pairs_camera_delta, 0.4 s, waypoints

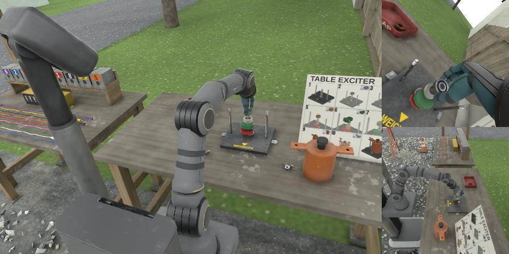R 236 -70 1093, 13 83 55, 42 -55 73, 29, tips 13 17 105, 21 59 106, 5 59 105. Base. Camera 1532, -13 -83 -54

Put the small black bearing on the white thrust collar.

position x=+4 y=+18 z=+14 grip=-15 thumb thumb_x=+1 thumb_y=+19 thumb_z=-4 index index_x=-1 index_y=-10 index_z=-2 middle middle_x=+0 middle_y=-9 middle_z=-3 | base forward=+0 left=+0 turn_left=+0.0
